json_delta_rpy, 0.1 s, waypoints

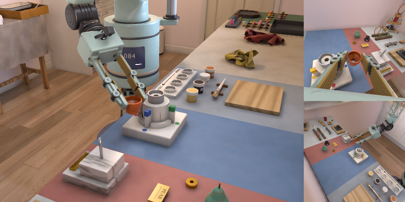R 786 -3 154, 67 47 -58, 58 -81 1, 54. Base. Camera 1586 12 558, -89 5 -46, 6 100 0

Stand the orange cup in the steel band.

{"arm": {"position": {"x": -49.3, "y": 52.4, "z": 51.3}, "rotation": {"roll": 0.5, "pitch": 0.0, "yaw": 13.7}, "grip": 0.28}, "base": {"forward": 0.2, "left": -0.2, "turn_left": 0.0}}
